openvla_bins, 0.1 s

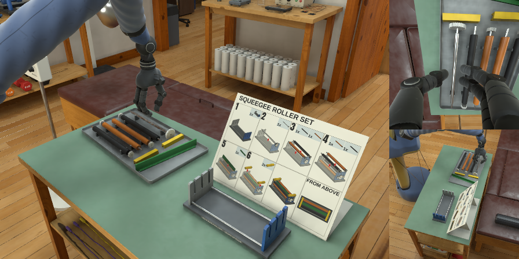R -174 -85 1410, 2 86 51, -72 36 -59, 24, tips 0 -24 176, 15 22 178, -15 22 178. Base. Camera 1548, -1 -86 -51

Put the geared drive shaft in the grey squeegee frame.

128 130 129 128 128 128 40 128 128 128 128 128 128 128 128 128 128 128 128
